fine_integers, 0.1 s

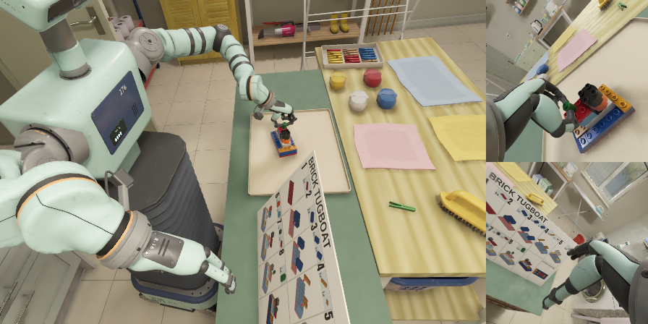R 430 -362 352, -1 0 -100, 100 0 -1, 81, tips 13 -10 103, 18 89 104, 3 90 105. L 477 278 78, 3 2 -100, -92 -39 -4, 5, tips 15 -26 90, 15 -50 91, 5 -37 53. Base. Camera 570 -483 748, -23 64 -74, 97 22 -11
42971,-36172,35191,-22179,-22172,51,8060,1260,-1033,10330,1784,8897,10428,338,8962,10529,47729,27751,7826,-25917,17193,-288,490,1475,-2623,8991,1541,-5013,9141,516,-3734,5311,0,0,0

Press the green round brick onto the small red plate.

42940,-36169,35212,-22183,-22175,29,8060,1258,-1031,10331,1784,8896,10429,337,8961,10529,47732,27783,8218,-25904,17185,-290,731,1490,-2497,8984,1580,-5088,9137,516,-3736,5302,-4,-6,-1
